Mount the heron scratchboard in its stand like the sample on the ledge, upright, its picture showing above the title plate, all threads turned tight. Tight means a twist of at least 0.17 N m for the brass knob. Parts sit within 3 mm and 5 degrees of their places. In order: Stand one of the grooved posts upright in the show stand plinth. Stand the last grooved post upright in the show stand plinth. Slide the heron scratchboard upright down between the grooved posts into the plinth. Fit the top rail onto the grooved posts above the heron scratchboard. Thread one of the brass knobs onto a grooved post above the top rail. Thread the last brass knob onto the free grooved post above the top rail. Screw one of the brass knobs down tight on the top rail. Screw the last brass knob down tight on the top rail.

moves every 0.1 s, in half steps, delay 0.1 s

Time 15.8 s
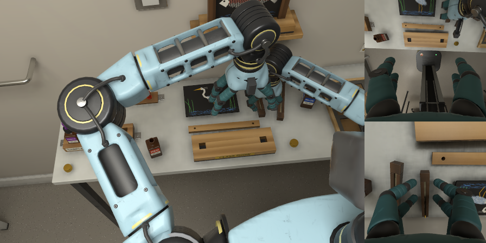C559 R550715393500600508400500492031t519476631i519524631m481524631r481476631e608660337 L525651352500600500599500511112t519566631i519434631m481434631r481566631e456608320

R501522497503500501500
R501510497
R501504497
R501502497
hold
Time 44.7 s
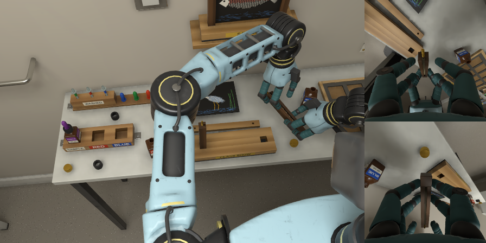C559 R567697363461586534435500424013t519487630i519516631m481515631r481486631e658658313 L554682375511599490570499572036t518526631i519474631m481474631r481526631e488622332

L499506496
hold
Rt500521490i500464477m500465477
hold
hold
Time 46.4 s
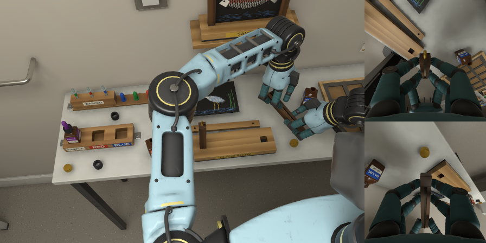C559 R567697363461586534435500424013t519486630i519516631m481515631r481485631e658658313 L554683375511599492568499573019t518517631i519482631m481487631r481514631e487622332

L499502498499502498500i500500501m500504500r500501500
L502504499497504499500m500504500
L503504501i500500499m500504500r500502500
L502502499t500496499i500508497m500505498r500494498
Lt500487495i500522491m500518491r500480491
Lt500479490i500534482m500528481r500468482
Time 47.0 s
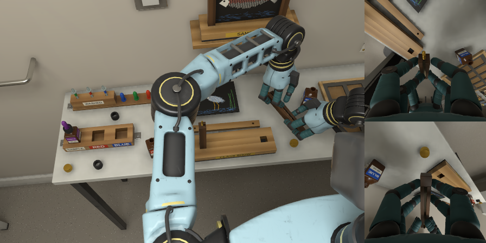C559 R567697363461586534435500424013t519486630i519516631m481515631r481485631e658658313 L554684375511599490569499572020t518517631i519481631m481493631r481513631e489623332

Lt500478488i500536478m500529478r500469479
R497498497 Lt500478489i500536478m500528479
Rt500511496i500480491m500481491r500519492 Lr500471480
Rt500501500i500501500m500499500r500499500
Rt500498500i500502500m500502500r500498500
Rt500496500i500504500m500504500r500496500
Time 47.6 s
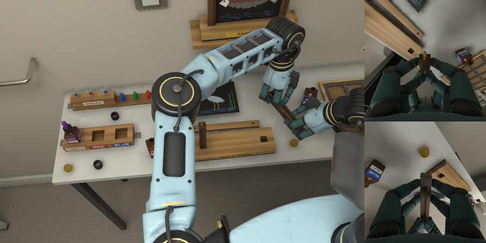C559 R567697363461586534434500424015t519486631i519517631m481515631r481484631e658658313 L554684375511599490569499572013t518514629i519484631m481497629r481506629e489623332

Rt500491500i500507500m500508500r500492500
Rt500490500i500508500m500508500r500492500
Rt500494500i500504500m500506500r500494500
Rr500498500
hold
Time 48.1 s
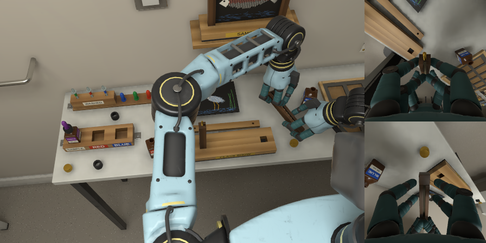C559 R567697363461586534435500424033t519475631i519525631m481524631r481475631e658658313 L554684375511599490570499572013t518514629i519485631m481497629r481506629e489623332

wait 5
R500496496
R502490495
R507480491
R513468484
R519462487502494499500
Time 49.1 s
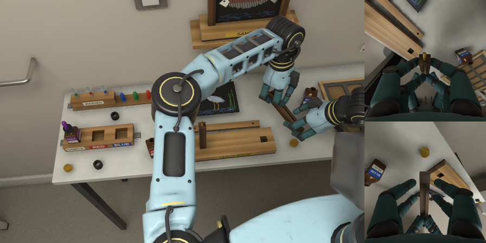C559 R568695362461586534435500424033t519475631i519525631m481525631r481475631e659657313 L554684375511599490570499572013t518514629i519485631m481497629r481506629e489623332

R524464495504484500500
R526480512507470502500 L497498497501504497500
R526500531510454503500 L497498497502508495500
R528520545514444503500 L493498494505520490500
R527532554518436504500 L492496490507534485500
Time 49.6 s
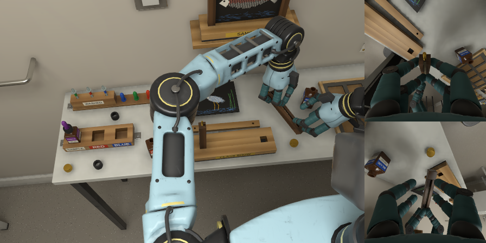C559 R573691364454584529450503413033t519475631i519525631m481525631r481475631e663652309 L554684375512599491571498570013t518514629i519485631m481497629r481506629e488623332

R525536557521438505500 L489496487511548479500
R522536554522442507500 L486494484516558475500
R518530542519452506500 L486494484519564471500
R513520529515466505500 L485494482521568471500
R506510517510478503500 L485494482524568472500
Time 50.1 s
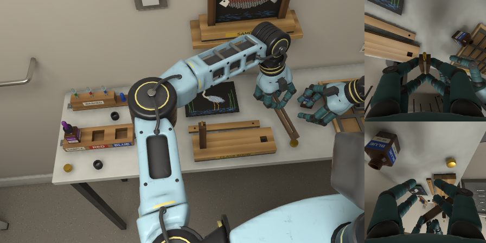C559 R578698375441578518488513402033t519475631i519525631m481525631r481475631e663653309 L553683373525597494590479538013t518514629i519485631m481497629r481506629e478625331

R503504507 L485494482527568471500
R501502502 L485494482530566472500
L485494482532566471500e446520482
L487494481534564472500
L487496481537564473500
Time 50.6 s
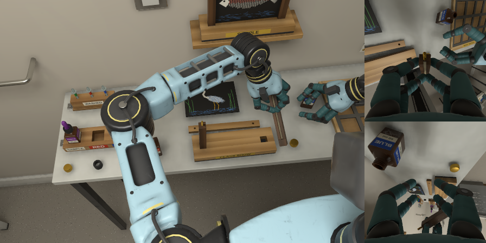C559 R578699377438577516495516401033t519475631i519525631m481525631r481475631e662654310 L550682370542591497590458486013t518514629i519485631m481497629r481506629e465630328

L487496481540562475500
L485496482541562474500
L485496482542560476500
L485496482544558475500
L487494481548558475500t500480490i500536477
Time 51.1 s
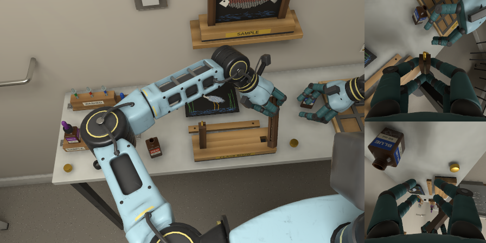C559 R578699376439577516495516401033t519475631i519525631m481525631r481475631e662654310 L548681366558581501561457433013t518514629i519485631m481497629r481506629e453637321

L487494481550556475500
L487496481553554476500
L485496482554552478500
L487500483552548479500
L488506485549542482500
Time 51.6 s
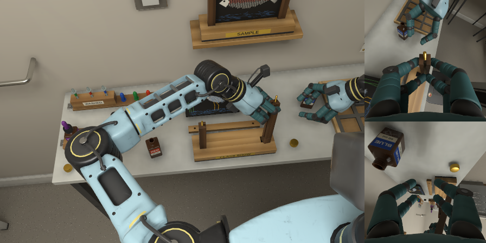C559 R578699376439577516495516401033t519475631i519525631m481525631r481475631e662654310 L546680363571571504527478406013t518514629i519485630m481497629r481506629e446642315

L491514488541534485500
L492524490530524489500
L495526493517514494500
L498524494507506497500
L499516498
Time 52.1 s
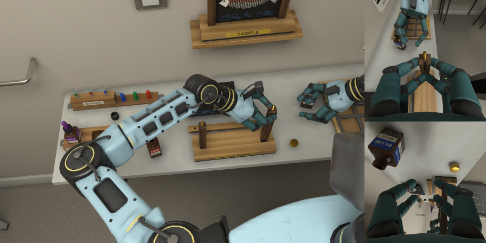C559 R578699376439577516495516401033t519475631i519525631m481525631r481475631e662654310 L544683361577563505506500400013t518514629i519485630m481497629r481506629e443648310

L499510498
R499498498
hold
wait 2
L500502496500498500500
L500504496500496500500
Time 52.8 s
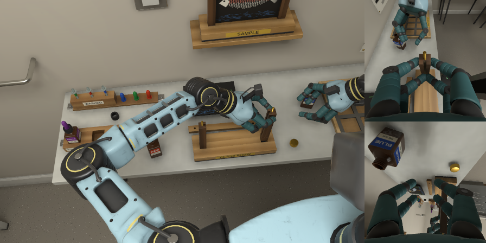C559 R578699377439577516495516401033t519475631i519525631m481525631r481475631e662654310 L544685361577563505506501400013t518514629i519485630m481497629r481506629e443649309

L500508496502494499500
L499510496
L499510496
L499512496500498500500
L499512498
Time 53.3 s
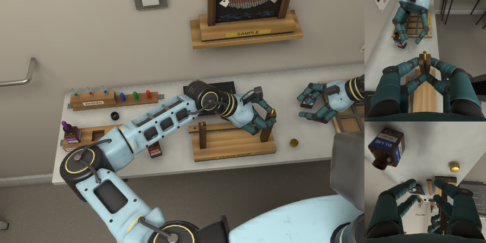C559 R578699377439577516495516401033t519475631i519525631m481525631r481475631e662654310 L545687361577563508509502400013t518514629i519485630m481497629r481506629e442650308

L501512497
L501512497
L499512498
L499512498
L499512498
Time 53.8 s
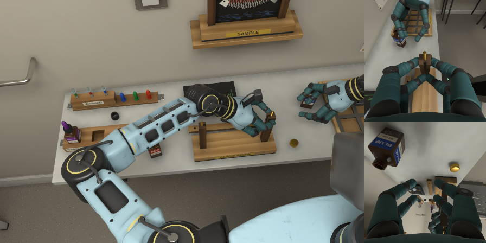C559 R578699377439577516495516401033t519475631i519525631m481525631r481475631e662654310 L545690361577563508509501400013t518514629i519485630m481497629r481506629e443651308

L499512496
L499512496
L499510498t500480491i500537476
L499508498
hold
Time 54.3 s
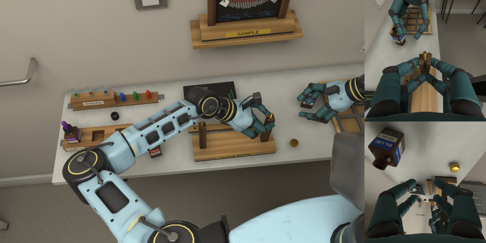C559 R578699377439577516495516401033t519475631i519525631m481525631r481475631e662654310 L545692361577563508509501400013t518514629i519485630m481497629r481506629e443652308

hold
L499498498
hold
hold
L499500498
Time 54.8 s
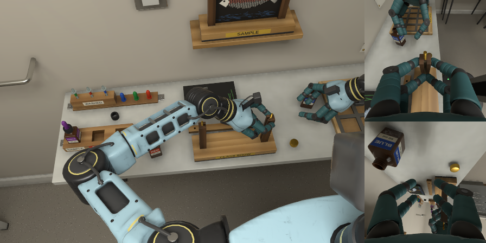C559 R578699377439577516495516401033t519475631i519525631m481525631r481475631e662654310 L545692361577563508510501400013t518515630i519485630m481497629r481506629e443652308

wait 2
R488500502t500505500i500495500m500495500r500505500 Lt500487495i500524488m500518489r500481489
R474502510 L497498499t500498499i500504498m500503498r500497498
R448504520t500505500i500495500r500505500 L495496498t500502500i500498500m500498500r500502500
R422506531t500505500i500495500m500495500r500505500 L490492497t500504500i500496500m500496500r500504500
R396508541t500505500i500495500m500495500r500505500 L483480496t500508500i500493500m500489501r500511501
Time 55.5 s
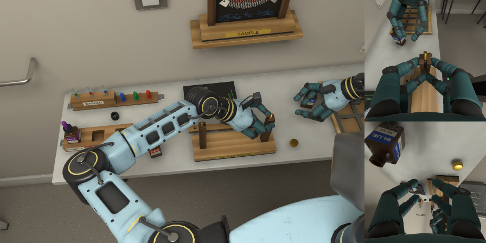C559 R575699378439577516495516401024t519480631i519520631m481521631r481479631e660656312 L545692361577563508510501400017t518516630i519483631m481495629r481508629e443652308

R377510548r500505500 L477468496t500512500i500489500m500482501r500515501
R368512552t500504499i500492498m500493498r500508498 L468454501497498499500t500507501i500493501m500483502r500514502
R364510553t500501500i500499500m500499500r500501500 L459448509493492498500i500496500m500488501
R366512552 L446456527483480494500r500505501
R371514550i500502501m500501501r500498501 L433472542472468489500m500497500
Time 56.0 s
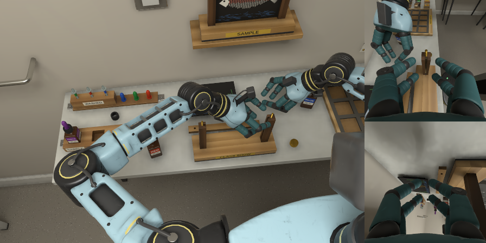C559 R551702388439577515495516401011t519486631i519513630m481514630r481487630e640663327 L539686361577563509511500401036t518527631i519474631m481478631r481523631e439649306

R388520544 L419498558460458485500r500502500
R411528535 L409518566453450481500
R443536524 L403534566449444478500
R468538512 L401540561446442475500
R487532505 L398544553445444473500
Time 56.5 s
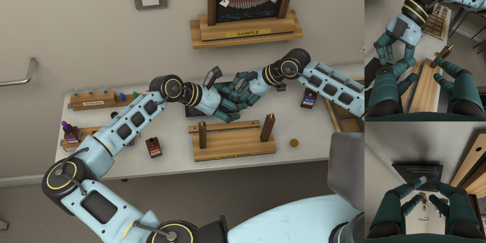C559 R528708397439578515496516401014t519485631i519515631m481515631r481485631e616664335 L520686374581556517541467415036t518526631i519474631m481475631r481526631e435649299

R497522499 L399544549445446473500
R501512497 L400544548445448472500
R501506497 L402544547444448470500
L406540550443450468500
L408536551443452468500
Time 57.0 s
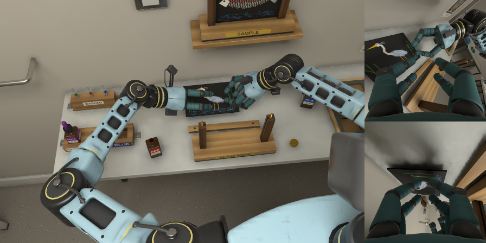C559 R527712397439577516495516401014t519485631i519515631m481515631r481485631e615665334 L501694384584548526555432451036t518526631i519474631m481475631r481526631e435652297

L414530551448456468500
L423522546453460473500
L444516534466470478500
L463510522477480485500
L483504511486490492500
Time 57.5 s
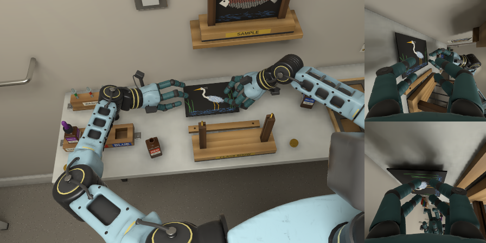C559 R526712398439577516495516401014t519485631i519515631m481515631r481485631e615665334 L483700394584540536545411496036t518526631i519474631m481475631r481526631e439656301

L493500505
hold
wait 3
L504498499
R506498498 L506498498
hold
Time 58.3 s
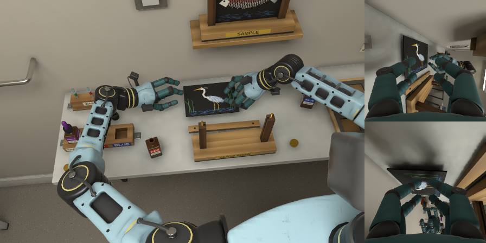C559 R526712398439577516495516401014t519485631i519515631m481515631r481485631e615665334 L480701396584539537541409503036t518526631i519474631m481475631r481526631e440656302

L506498498
hold
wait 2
R504502499501500502500
R504504499
R506508500
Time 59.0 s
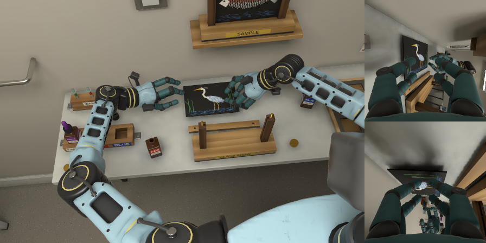C559 R527712398439577516495516401014t519485631i519515631m481515631r481485631e615665334 L481701396584539537541409503036t518526631i519474631m481475631r481526631e440656302

R506510500
R506512498
R504512499
R503514497
R501514497
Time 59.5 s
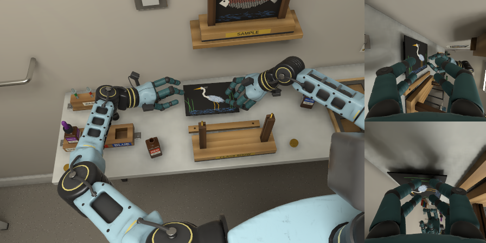C559 R528714398438577516495517402013t519485631i519515631m481515631r481485631e615666334 L481701396584539537541409503036t518526631i519474631m481475631r481526631e440656302

R501514497
R501510497
R501498497i500501500
hold
hold
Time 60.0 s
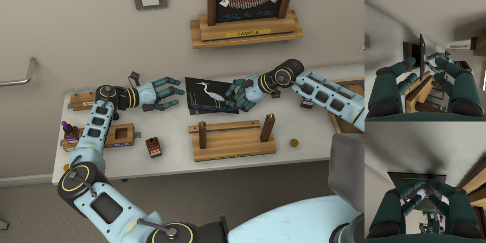C559 R528716398438577516495516401012t519485631i519513630m481515631r481485631e614666333 L481701396584539537541409503036t518526631i519474631m481475631r481526631e440656302

R502498499i500503501
hold
hold
hold
Ri500503501 L506504498499500498500
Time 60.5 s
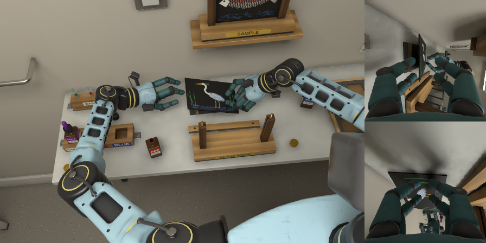C559 R528716398438577516495517402013t519485631i519514631m481515631r481485631e615666333 L481701396584539537541409503036t518526631i519474631m481475631r481526631e440656302

L509510497500500496500
L518522497501500491500
L526530497502498489500
L533532498502498489500
L540528498
